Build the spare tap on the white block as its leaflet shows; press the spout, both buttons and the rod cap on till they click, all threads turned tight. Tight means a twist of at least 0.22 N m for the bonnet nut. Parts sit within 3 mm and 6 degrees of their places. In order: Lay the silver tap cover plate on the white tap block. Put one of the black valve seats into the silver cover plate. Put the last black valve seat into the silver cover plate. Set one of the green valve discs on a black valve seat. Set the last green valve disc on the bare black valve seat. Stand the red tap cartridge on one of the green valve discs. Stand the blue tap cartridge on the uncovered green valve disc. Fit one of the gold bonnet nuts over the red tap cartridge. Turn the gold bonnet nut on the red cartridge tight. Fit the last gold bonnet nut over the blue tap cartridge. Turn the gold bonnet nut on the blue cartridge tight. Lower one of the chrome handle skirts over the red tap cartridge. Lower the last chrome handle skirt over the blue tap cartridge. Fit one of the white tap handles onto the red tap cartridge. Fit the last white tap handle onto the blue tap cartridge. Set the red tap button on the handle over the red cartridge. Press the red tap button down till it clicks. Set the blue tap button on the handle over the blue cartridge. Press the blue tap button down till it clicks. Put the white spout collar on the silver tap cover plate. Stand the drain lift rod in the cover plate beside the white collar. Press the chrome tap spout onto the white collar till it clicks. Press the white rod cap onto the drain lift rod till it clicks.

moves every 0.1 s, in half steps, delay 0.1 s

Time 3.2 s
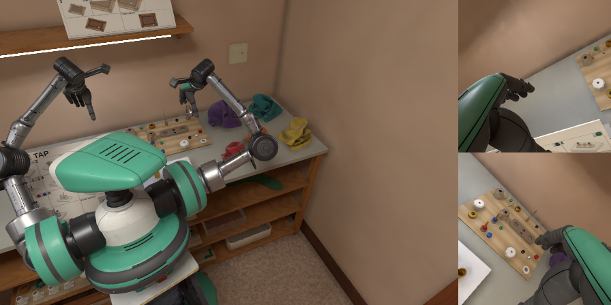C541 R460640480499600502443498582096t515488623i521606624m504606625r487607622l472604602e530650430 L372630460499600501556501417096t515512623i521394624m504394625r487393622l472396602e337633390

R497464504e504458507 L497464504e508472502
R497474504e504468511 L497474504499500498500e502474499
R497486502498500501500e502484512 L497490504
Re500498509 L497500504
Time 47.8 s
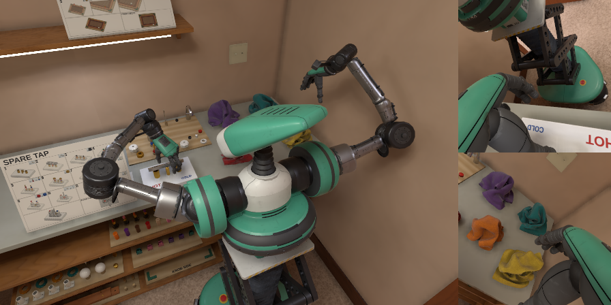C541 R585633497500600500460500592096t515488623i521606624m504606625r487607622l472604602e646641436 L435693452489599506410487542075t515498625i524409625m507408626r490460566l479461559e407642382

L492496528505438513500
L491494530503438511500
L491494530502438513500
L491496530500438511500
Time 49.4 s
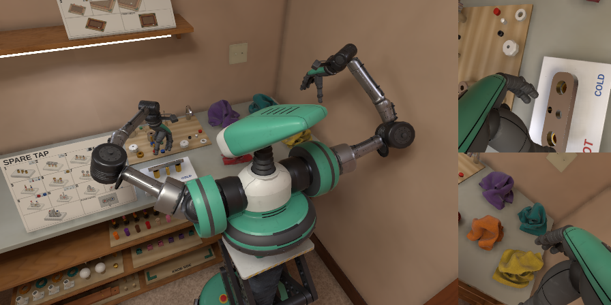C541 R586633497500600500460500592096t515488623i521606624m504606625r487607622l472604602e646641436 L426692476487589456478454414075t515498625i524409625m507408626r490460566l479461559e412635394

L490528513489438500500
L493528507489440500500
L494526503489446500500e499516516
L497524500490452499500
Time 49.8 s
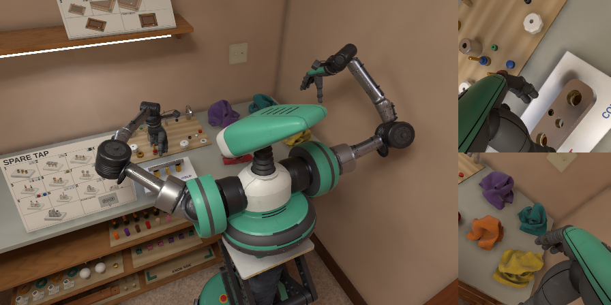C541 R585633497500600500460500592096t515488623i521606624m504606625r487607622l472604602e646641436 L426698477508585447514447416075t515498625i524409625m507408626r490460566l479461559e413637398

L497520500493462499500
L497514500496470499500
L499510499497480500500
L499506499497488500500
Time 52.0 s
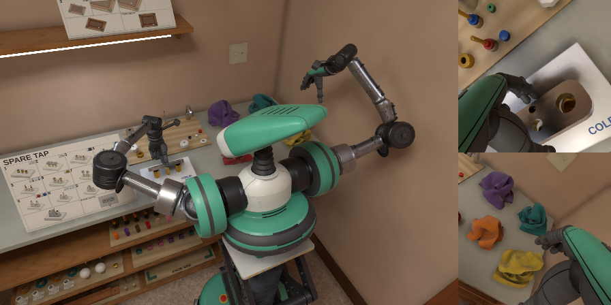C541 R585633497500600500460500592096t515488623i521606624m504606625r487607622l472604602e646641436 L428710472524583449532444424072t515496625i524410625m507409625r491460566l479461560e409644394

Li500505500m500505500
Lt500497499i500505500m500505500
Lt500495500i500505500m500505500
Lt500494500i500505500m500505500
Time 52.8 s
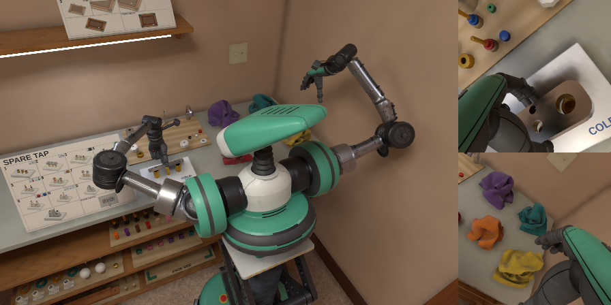C541 R585633497500600500460500592096t515488623i521606624m504606625r487607622l472604602e646641436 L428710472524583449532444424058t515489624i524417625m507417625r491460566l479461560e409644394

Lt501480498i499512499m499512498r500500497
Lt501479497i499512499m499512497l501500497
Lt501478496i499513498m499513497r500500497
Lr500500497l501499497
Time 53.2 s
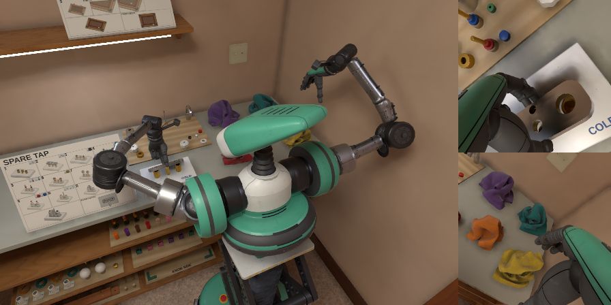C541 R585633497500600500460500592096t515488623i521606624m504606625r487607622l472604602e646641436 L428710472524583449532444424054t515488624i524419625m506419625r491460563l479461557e409644394

Lm500512498
L500496500i499512499r499500497l500500498
L499492501t501477497r499500497l500500498
L500486503
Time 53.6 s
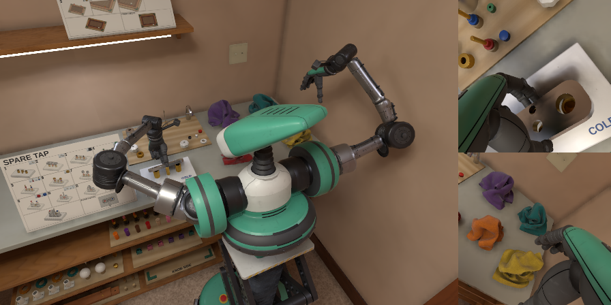C541 R585633497500600500460500592096t515488623i521606624m504606625r487607622l472604602e646641436 L428710472524583449532444424054t515488624i524419625m506419625r490460560l479460554e409644394

L499480504
L500478503506500503500r500499498l500499498
L500476500511500505500
L500476497516500507500
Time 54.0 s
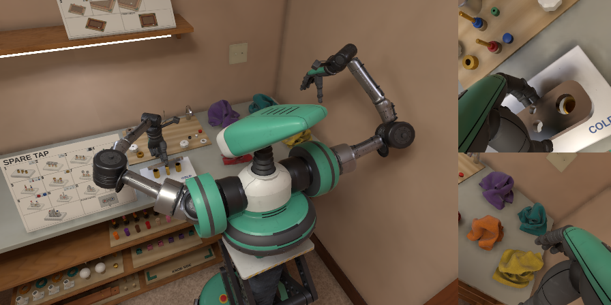C541 R585633497500600500460500592096t515488623i521606624m504606625r487607622l472604602e646641436 L428706473523584451533446423054t515488624i524419625m506419625r490460558l479460552e409643393

L500478497519500507500
L500478497521500509500r500498499l500499499
L500478500524500512500
L496480504526500514500
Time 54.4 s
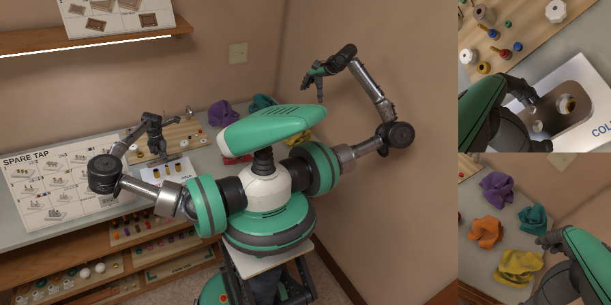C541 R585633497500600500460500592096t515488623i521606624m504606625r487607622l472604602e646641436 L428702473517591463536459416054t515488624i524419625m506419625r490458556l478459551e407643386

L492482509529500514500e495502462
L489488512530500512500
L489492512529500514500
L492496511526500511500
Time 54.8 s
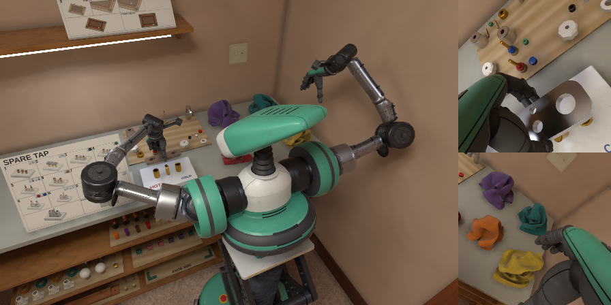C541 R585634497500600500460500592096t515488623i521606624m504606625r487607622l472604602e646641436 L426699475510597480538478410054t515488624i524419625m506419625r490458556l478458551e406644380

L492496511521500509500
L492498509517500508500
L494500506513500507500
L496500504510500504500
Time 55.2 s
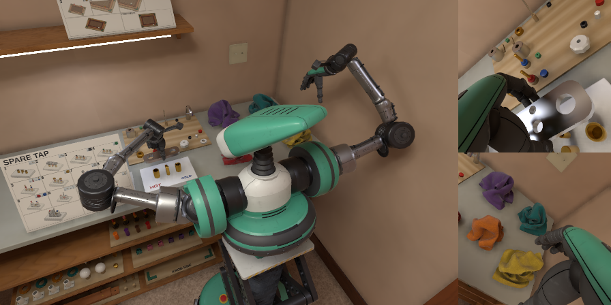C541 R585633497500600500460500592096t515488623i521606624m504606625r487607622l472604602e646641436 L424699478503600495539495408054t515488624i524419625m506419625r490458556l478458551e405647376

L497498503507500504500
L499498501
hold
hold
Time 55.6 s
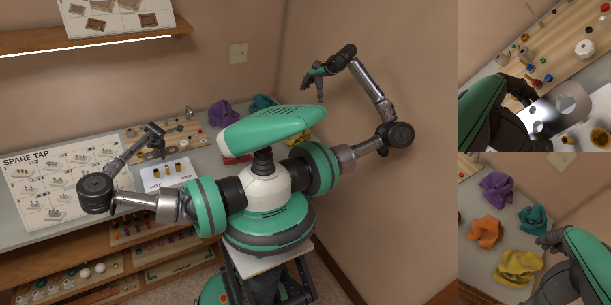C541 R585633497500600500460500592096t515488623i521606624m504606625r487607622l472604602e646641436 L423699479500600501539501408054t515488624i524419625m506419625r490458556l478458551e405648374

L501494499
L501490499
L505488491
L511494483499498501500
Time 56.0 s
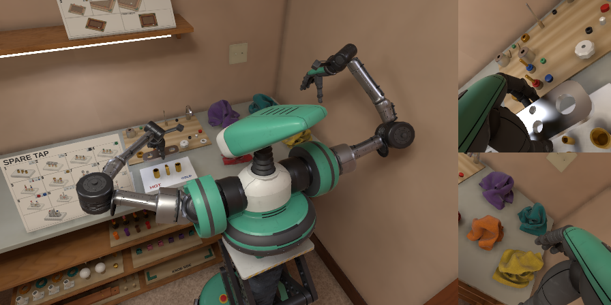C541 R585633497500600500460500592096t515488623i521606624m504606625r487607622l472604602e646641436 L424698478500600501539501408054t515488624i524419625m506419625r490458556l478458551e405648374

L522510471500498503500
L528526463499500504500
L527534463
L521532470499500501500
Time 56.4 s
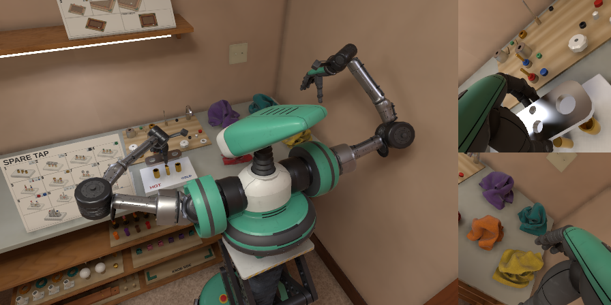C541 R585633497500600500460500592096t515488623i521606624m504606625r487607622l472604602e646641436 L428702472498600500540501408054t515488624i524419625m506419625r490458556l478458551e405651370

L512526484499498501500
L506518494
hold
Lt502477497r500499500
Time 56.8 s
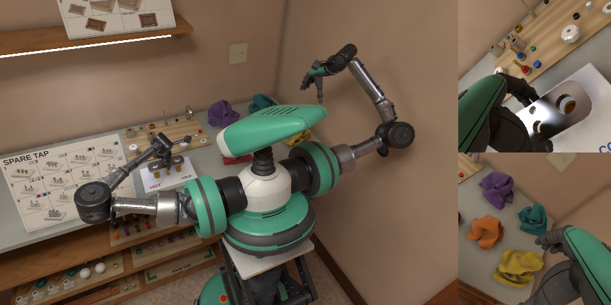C541 R585633497500600500460500592096t515488623i521606624m504606625r487607622l472604602e646641436 L430706470497600499541501409054t515488624i524419625m506419625r490458556l478458551e404652369

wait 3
L500500500
L500504500
L500508500500500503500
L500510500500502503500
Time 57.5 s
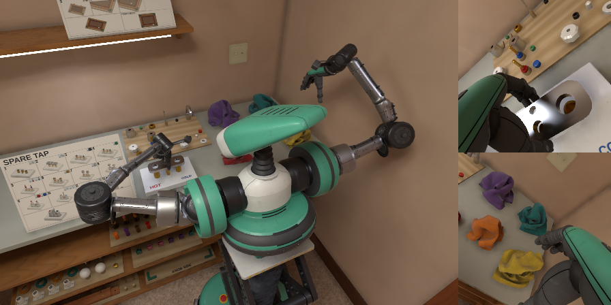C541 R585633497500600500460500592096t515488623i521606624m504606625r487607622l472604602e646641436 L430707470497600499541501409054t515488625i524419625m506419625r490457556l478458551e404652370

L500512500
L500512500
L500510500
L501510499
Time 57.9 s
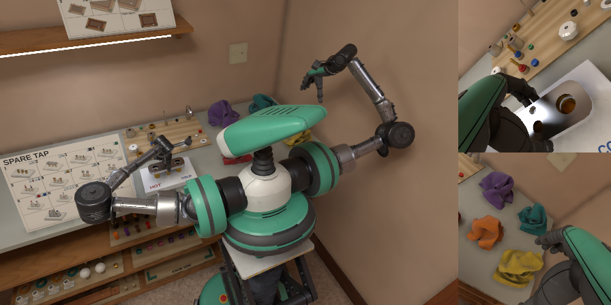C541 R585633497500600500460500592096t515488623i521606624m504606625r487607622l472604602e646641436 L430709470496600499540501408054t515488625i524419625m506419625r490457556l478458551e404653370

L501510499
L500512500
L500512500
L500512500
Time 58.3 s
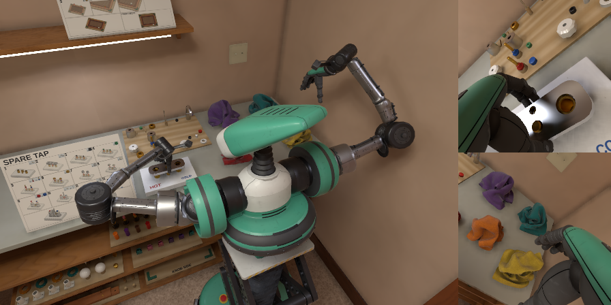C541 R585633497500600500460500592096t515488623i521606624m504606625r487607622l472604602e646641436 L430712470496600499540501408054t515488625i524419625m506419625r490457556l478458551e404653370

L500510500
L500510500
L500510500
L500512500
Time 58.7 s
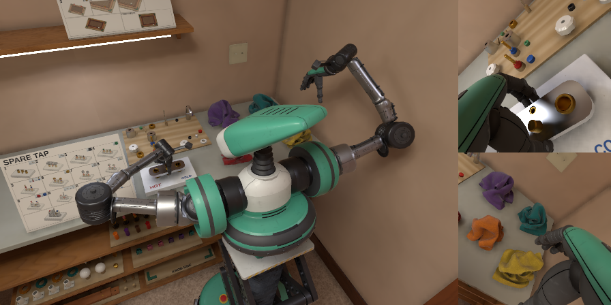C541 R585633497500600500460500592096t515488623i521606624m504606625r487607622l472604602e646641436 L430714470496600499540501408054t515488625i524419625m506419625r490457556l478458551e404654370

L500510500
L500510500
L501510499
L501512499
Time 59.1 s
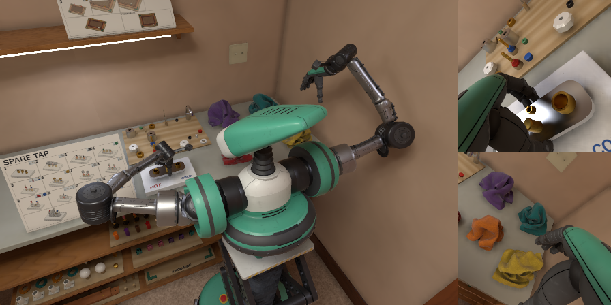C541 R585633497500600500460500592096t515488623i521606624m504606625r487607622l472604602e646641436 L430717470496600499540501408054t515488625i524419625m506419625r490457556l478458551e404655371

L500510500e497510503
L500510500e497510503
L500510500e499508501
L500506500e501504499
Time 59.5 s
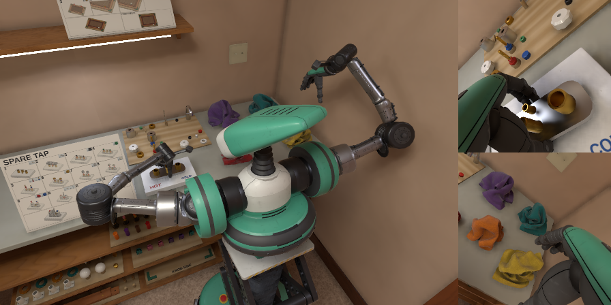C541 R585633497500600500460500592096t515488623i521606624m504606625r487607622l472604602e646641436 L430719470496600499540501408054t515489625i523420625m506419625r490457556l478458551e404656371

hold
L500498500
hold
hold
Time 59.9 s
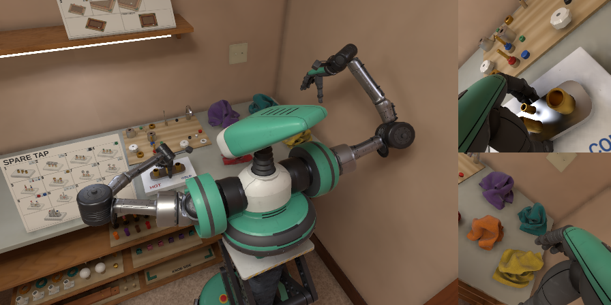C541 R585633497500600500460500592096t515488623i521606624m504606625r487607622l472604602e646641436 L430719470496600499540501408054t515489625i524420625m506419625r490457556l478458551e404656371

hold
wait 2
Lt501487499i499506500m500506499
Lt500499500i500501500m500501500
L500494500t500501500i500499500m500499500
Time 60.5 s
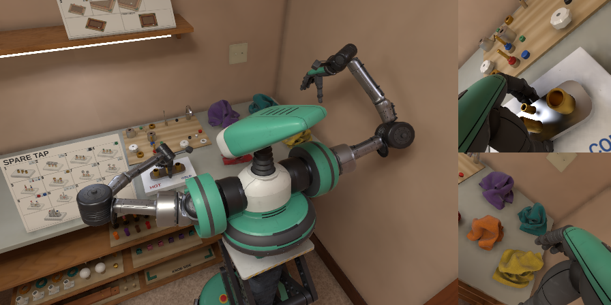C541 R585633497500600500460500592096t515488623i521606624m504606625r487607622l472604602e646641436 L430719470496600499540501408055t515489625i523419626m506419625r490457556l478458551e404656371

L500488500t500501500i500498500m500498500
L500474500t500501500i500498500m500498500
L501462499t500502500i500497500m500497500
L501446499t500505500i500494500m500494500r500501502l500501501
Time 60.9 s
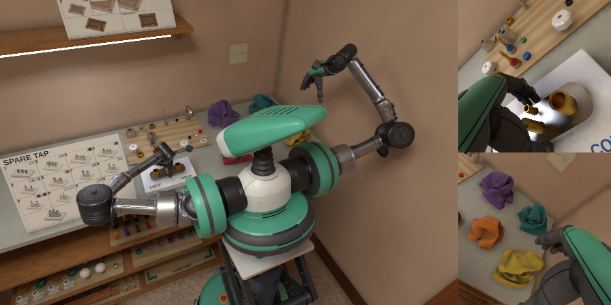C541 R585633497500600500460500592096t515488623i521606624m504606625r487607622l472604602e646641436 L430716470496600500540501408059t515491625i523417626m506417626r490457556l478458551e404656370

L499436499t500504500r500502506l501502505
L499438499r500501504l500502504
L500446500r500503504l501501506
L500460500r500502504
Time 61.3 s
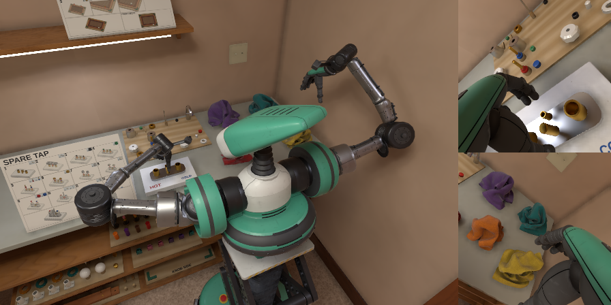C541 R585633497500600500460500592096t515488623i521606624m504606625r487607622l472604602e646641436 L430704469496600500540501408069t515495625i523412626m506412626r490458560l478460555e404654369

L500474500l501500504
L500488500l500500502
Lt500499500r500500502
hold
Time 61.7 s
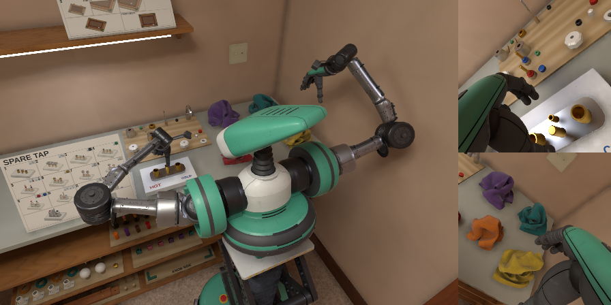C541 R585633497500600500460500592096t515488623i521606624m504606625r487607622l472604602e646641436 L430699469496600499540501408069t515495625i523412626m506411626r490461564l479461559e404653369

Lr500499501l500500501
Lr500499501
B500500495
B501501485
B503502472
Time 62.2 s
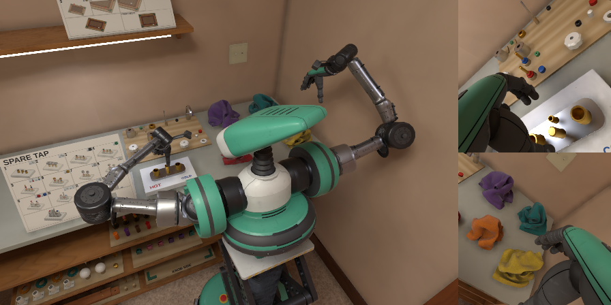C541 R587633496500600500462500592096t515488623i521606624m504606625r487607622l472604602e646641434 L431699471496600500538501408068t515495625i523412626m506411626r490460566l478461560e404653371

B504503461
B504504451
B505505443
B506505434
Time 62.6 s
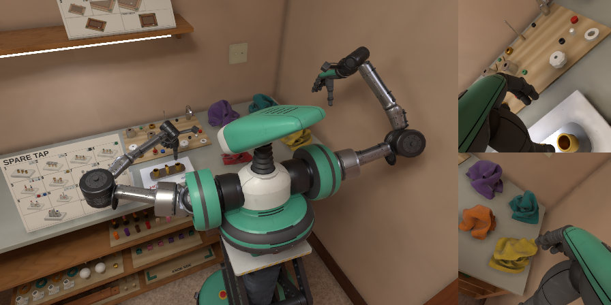C541 R597634491500600500472500596096t515488623i521606624m504606625r487607622l472604602e649641425 L440699483496600500528501404068t515495625i523412626m506411626r490460566l478461560e402653383

B507505427
B507505421
B507506418
B508506416
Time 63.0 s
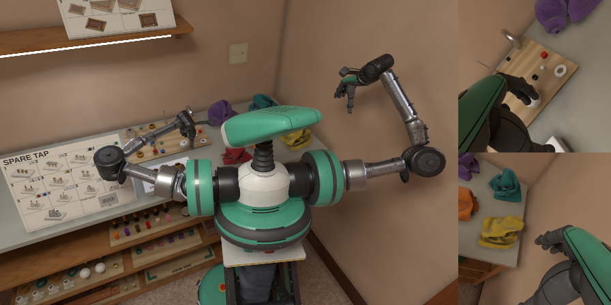C541 R617634474500600500495500600096t515488623i521606624m504606625r487607622l472604602e652641396 L462699504496600501504501400068t515495625i523412626m506411626r490460566l478461560e403653419

B508506415
B508506416
B507506419
B507505424
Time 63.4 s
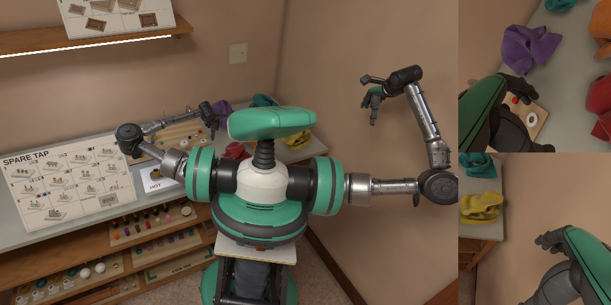C541 R633633454500600500519500598096t515488623i521606624m504606625r487607622l472604602e648641369 L489699519496600502481501402068t515495625i523412626m506411626r490460566l478461560e411653451

B506505430
B505504437
B505504446
B504503456
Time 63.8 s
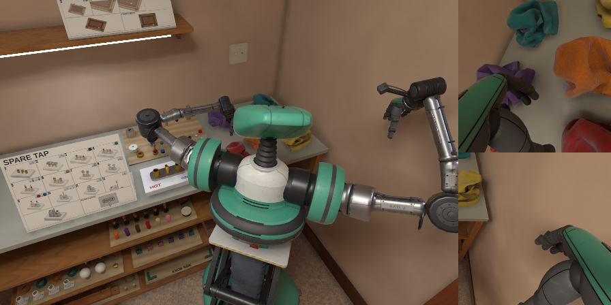C541 R641633438500600500535500594096t515488623i521606624m504606625r487607622l472604602e642641354 L510699526496600502465501406068t515495625i523412626m506411626r490460566l478461560e420653469

B503503467
B502502477
hold
hold
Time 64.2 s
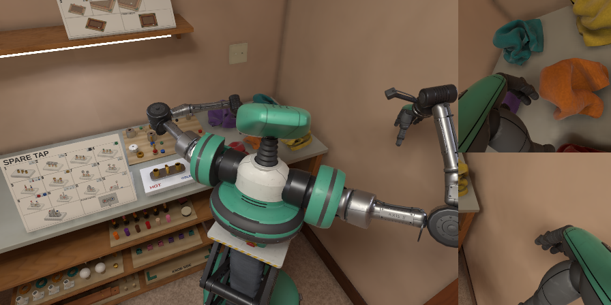C541 R644633429500600500543500590096t515488623i521606624m504606625r487607622l472604602e637641344 L521699528497600503457501410068t515495625i523412626m506411626r490460566l478461560e428653481

hold
hold
hold
E512498
E538493
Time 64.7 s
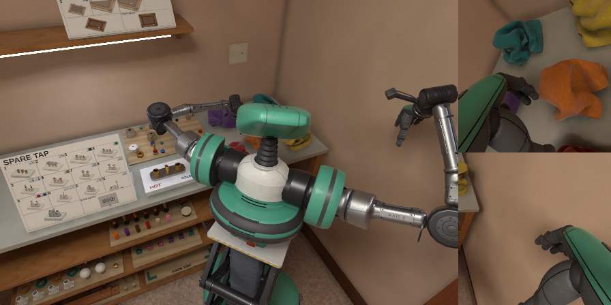C541 R644633429500600500543500590096t515488623i521606624m504606625r487607622l472604602e637641343 L521699528497600503457501410068t515495625i523412626m506411626r490460566l478461560e428653482

E572487
E606481
E631476
E644474
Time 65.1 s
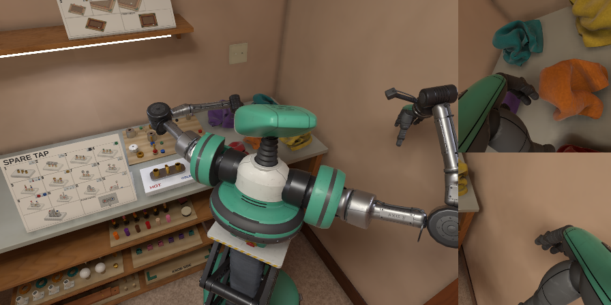C541 R644633429500600500543500590096t515488623i521606624m504606625r487607622l472604602e637641343 L521699528497600503457501410068t515495625i523412626m506411626r490460566l478461560e428653482

E641474
E624477
E594483
E557490
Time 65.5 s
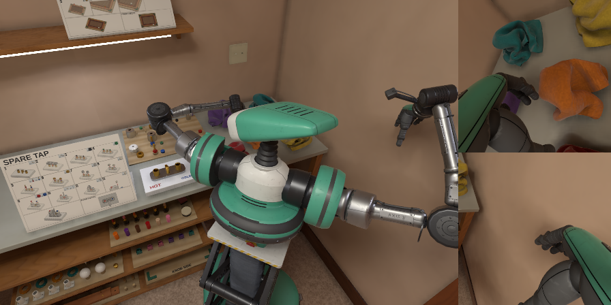C541 R644633429500600500543500590096t515488623i521606624m504606625r487607622l472604602e637641343 L521699528497600503457501410068t515495625i523412626m506411626r490460566l478461560e428653482

hold
hold
hold
hold
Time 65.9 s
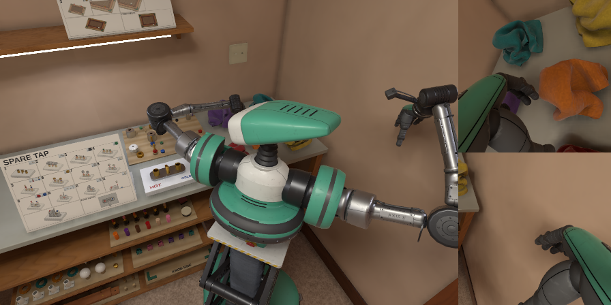C541 R644633429500600500543500590096t515488623i521606624m504606625r487607622l472604602e637641343 L521699528497600503457501410068t515495625i523412626m506411626r490460566l478461560e428653482

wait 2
L500494500500498500500t500498500i500502500m500503500
L500486500500496500500t500492500i500508500m500509500
L500474500500494500500t500489500i500511500m500512500
L500460500500490500500t500489500i500511500m500512500
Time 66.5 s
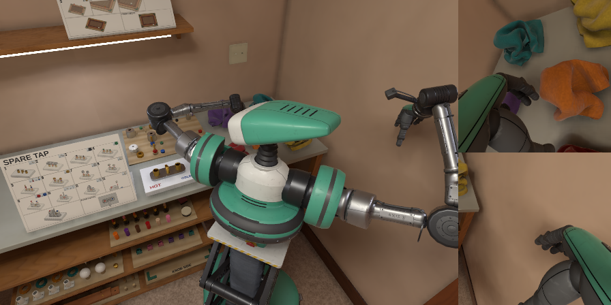C541 R644633429500600500543500590096t515488623i521606624m504606625r487607622l472604602e637641343 L521697528497600503458501409059t515491625i523416626m506417626r490460566l478461560e429652482

L500444500500486500500t500490500i500512500m500512500
L500430500500482500500t500491500i500506500m500506500
L493416501500478500500t500498500i500506500m500505500
L481412502499474498500t500497500e512466499
